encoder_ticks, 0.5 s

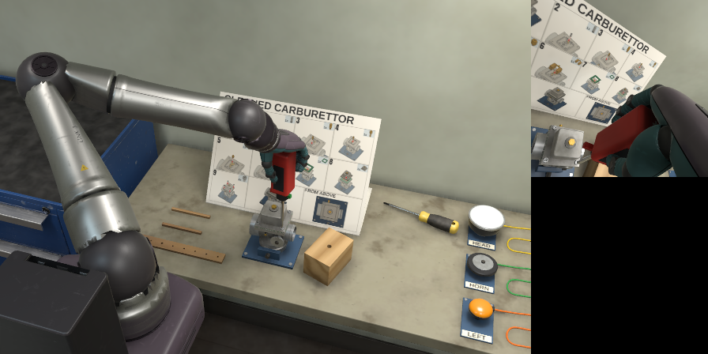R joints -46 63 -89 121 -77 -54 111, 498 -129 272, 2 -4 -100, 94 -34 3, 36, tips 10 22 123, 22 71 126, 4 74 125, -13 76 121, -28 68 109. Torso joints 808. Base. Camera -445 -399 1097, 72 23 -65, 30 -95 0
1528,2765,1038,3424,1175,1430,3316,36,10,22,123,22,71,126,4,74,125,-13,76,121,-28,68,109,808,0,0,2048

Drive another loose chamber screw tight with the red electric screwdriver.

1534,2772,1056,3432,1200,1433,3298,21,16,54,113,21,51,120,5,62,122,-12,72,120,-28,69,109,807,0,0,2048
